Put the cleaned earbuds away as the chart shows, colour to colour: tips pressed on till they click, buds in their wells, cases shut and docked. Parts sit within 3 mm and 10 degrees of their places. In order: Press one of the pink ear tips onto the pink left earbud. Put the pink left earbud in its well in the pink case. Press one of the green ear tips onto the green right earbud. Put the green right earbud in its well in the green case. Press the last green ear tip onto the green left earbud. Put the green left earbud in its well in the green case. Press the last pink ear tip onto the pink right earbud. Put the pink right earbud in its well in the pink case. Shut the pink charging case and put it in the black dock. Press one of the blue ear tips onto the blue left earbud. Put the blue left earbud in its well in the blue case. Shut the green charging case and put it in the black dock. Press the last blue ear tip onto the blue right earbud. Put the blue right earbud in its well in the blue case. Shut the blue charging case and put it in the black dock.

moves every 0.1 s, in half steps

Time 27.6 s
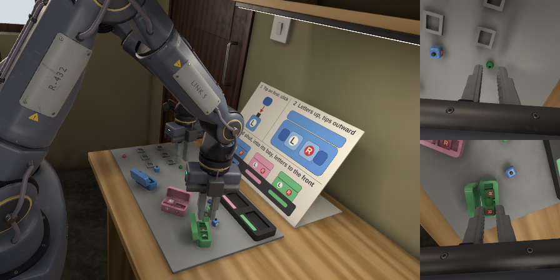C526 R513619392500600500599500515015e465505363 L494627467500600500578500563020e428526477

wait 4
R496510507
R495522513
R496530511
R498532503
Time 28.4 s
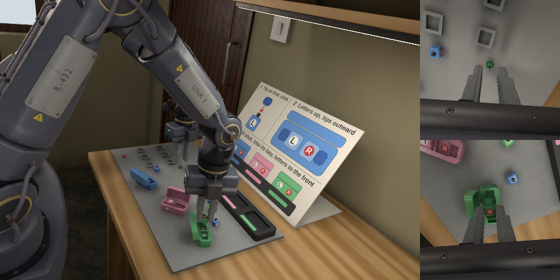C526 R513623394500600500599500515015e467507366 L494627467500600500578500563020e428526477

R498526499
R498520499501500498500
R498512499
R498508499
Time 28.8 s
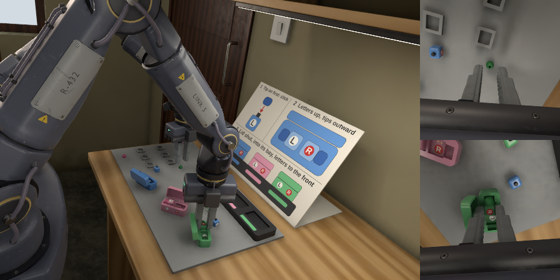C526 R512627394500600500599500515015e469508368 L494627467500600500578500563020e428526477

R500504500
hold
hold
R498500499500500500506 L498510499
L498520499
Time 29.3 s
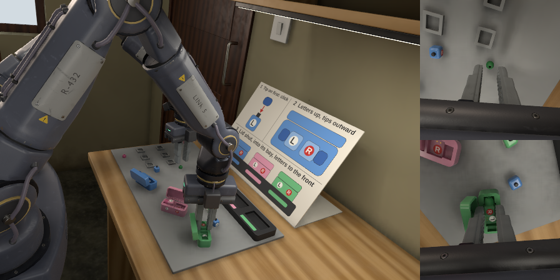C526 R512628394500600500599500515015e469509368 L494628467500600500578500563020e429526477

L498524499
L498520499
L498514499
R498500499500500500510 L498508499500500500496
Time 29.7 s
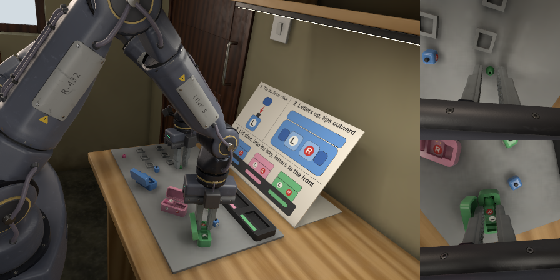C526 R512628394500600500599500515015e469509368 L494632467500600500578500563020e431528477

R498500499500500500504
R498500499500500500496
hold
hold
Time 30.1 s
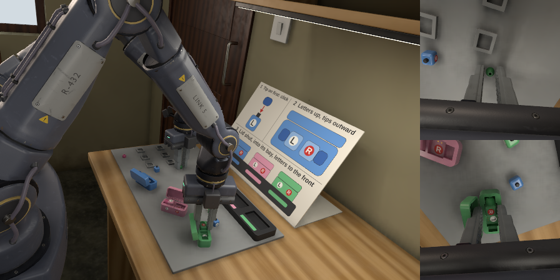C526 R512628394500600500599500515019e469509368 L494633467500600500578500563016e431528477

L500500500500500500496
R500498500
L498498499500500500497
hold
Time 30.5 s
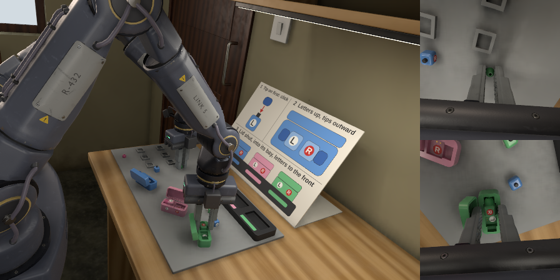C526 R512628394500600500599500515021e469509368 L494633467500600500578500563011e431528477

L498498499500500500497
R498496499500500500497 L500496496
R498474499 L508474477
R498448499 L522452453500498500500
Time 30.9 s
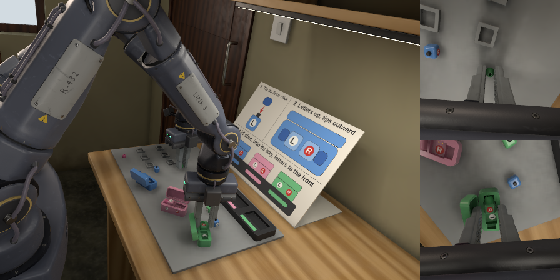C526 R513625394500600500599500515021e468508367 L495630464500600499577500563011e431528476

R492422498501496498500 L539442417
R482410495501488498504 L554450386502498501500
R451434485500464500500 L559472368
R417468477499440502500 L561490365500498500500
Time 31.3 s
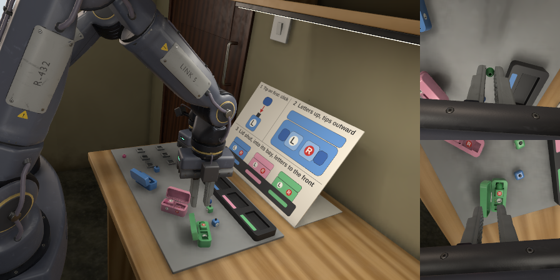C526 R506610392500600501595500531023e459501358 L506622441499600500577500564011e438527464

R388492470497420501500 L561500369
R378498469498412499500 L559500373498498499500
R398500473500428500500 L546506400501498498500
R428500481499450502500 L532512431501498498500
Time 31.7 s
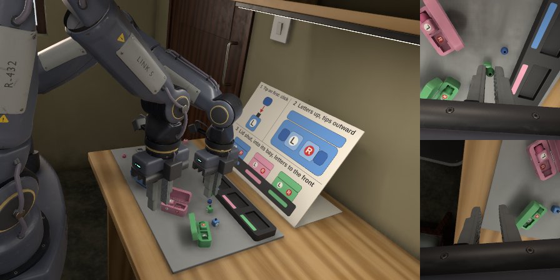C526 R485610386501600500566499575024e450497343 L517623417499600501576500565011e449534447

R465500492499474502500 L516510468e517524482
R485498498
hold
hold
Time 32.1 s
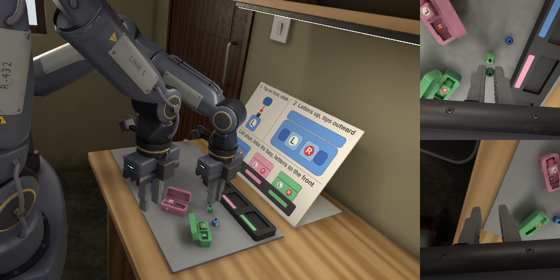C526 R482610386500600500559500580024e449497340 L518624415500600500575500566011e451537444

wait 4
L497498501
hold
hold
L493510505500500500490
L490520510
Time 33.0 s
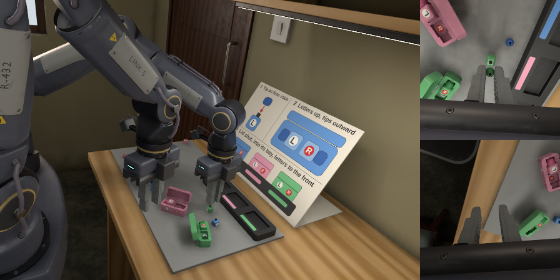C526 R482610386500600500560500580024e449497340 L517625415499600501575500566011e451537445

L490522510
L495514504
L497512501
L499510502
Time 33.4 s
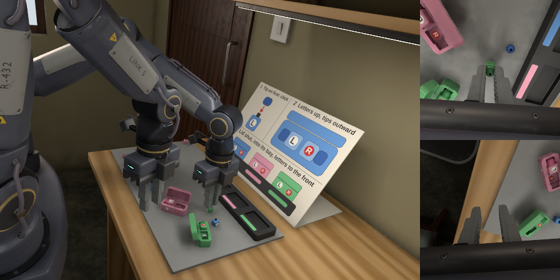C526 R482610386500600500560500580024e449497340 L517628416499600500576500566011e452538446

L497506501
hold
L497500501
hold
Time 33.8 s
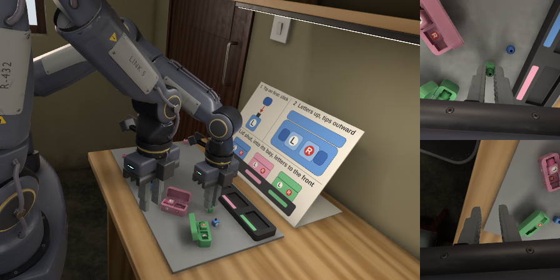C526 R482610386500600500560500580024e449497340 L517629416500600500576500566011e452538446

hold
L497506501
L496512500
L495516502
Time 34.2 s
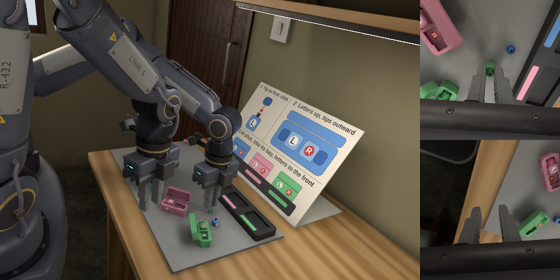C526 R482610386500600500560500580024e449497340 L517629416500600500575500566011e452539446

L495518502
L495518502
hold
L496504503
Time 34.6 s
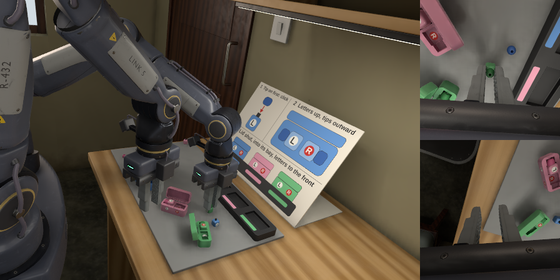C526 R482610386500600500560500580024e449497340 L517630416500600500576500566011e452539446

L496490503500498500500
L487468502492482498500
R498498503502502501500 L476442503482462492500
R504496521516510509500 L457414504463434489500
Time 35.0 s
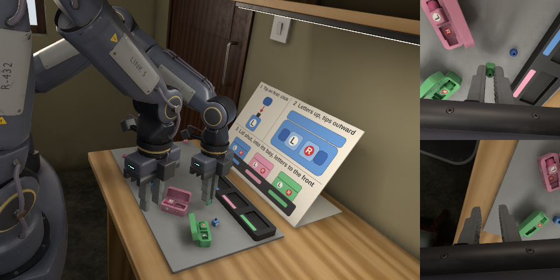C526 R482610386499600501561500580024e449497340 L514622417504600492563504578011e448533449

R518494542531520519500 L443400505449414490500
R531490568547532535500 L437420506442406498500
R541486587560540549500 L440456506441412504500
R546484594562540553500 L443484505437416511500
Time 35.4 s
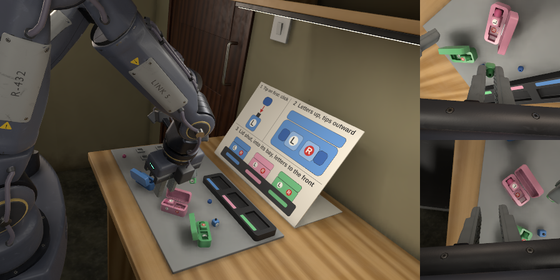C526 R489608401478590537579494562024e457499341 L502609418521590461506538592011e429519465

R543488595558536553500 L437488506429414518500
R525494578543526542500 L441494508433426522500
R508504548524514523500 L457502508446448518500
R496506523 L473506503465468513500
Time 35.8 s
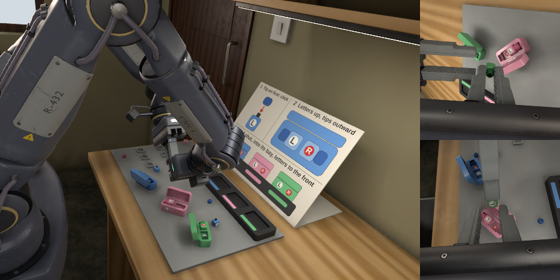C526 R494608414466571562588500548024e472507345 L492609420533572439461569561011e416520482

L487504499485486506500
R495500502
hold
hold
R498498499
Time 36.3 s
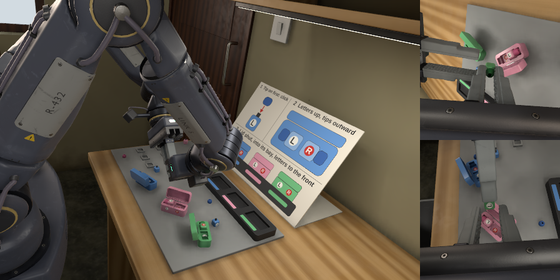C526 R493608414466571562588500548024e473507346 L491609419534571438458570557011e414521484

hold
L498500499
R498498499
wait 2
R493506508 L498500499500500500504
R490514515
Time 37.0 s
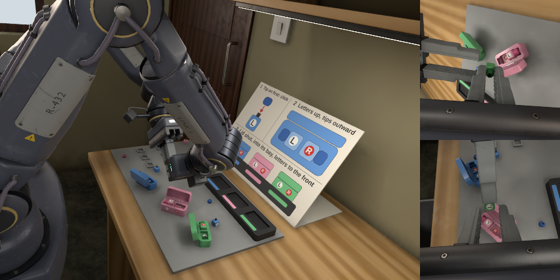C526 R493609415466571562588500548024e473508346 L491610419534571438458570557011e415521484

R489516517
R491510511500500500494
R495504504 L498498499
hold
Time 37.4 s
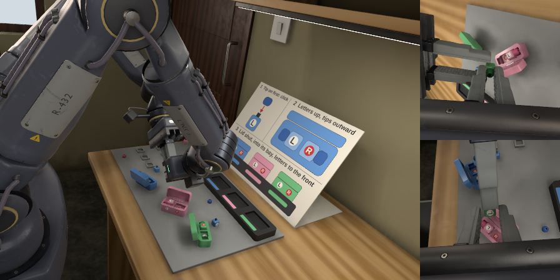C526 R492611417466571562588500548022e475509348 L491610419534571438458570557011e415521484

hold
R500498500500500500494
hold
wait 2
R498500499500500500494 L498498499500500500510
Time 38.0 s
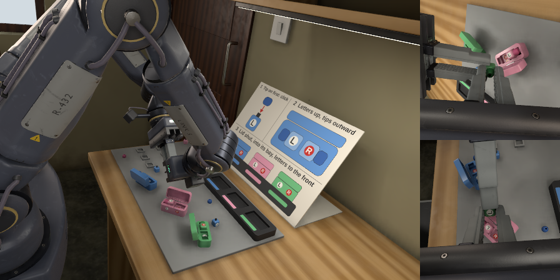C526 R492611417466571562588500548015e475509348 L491609419534571438458570557011e415521484

L498498499500500500509
hold
hold
L497498501
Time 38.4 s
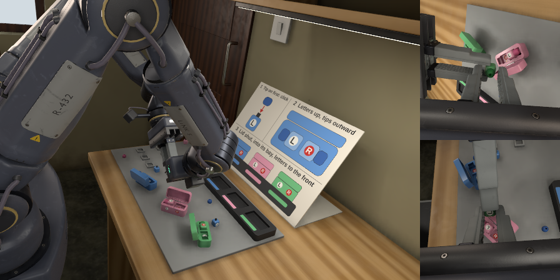C526 R492611417466571562588500548015e475509348 L491609419534571438458570557020e415521484

R499500497 L493496508
R500502496501498498500 L488492518
R506504490502488488500 L473498536507504499500
R509506484504474472500 L458508555518510501500
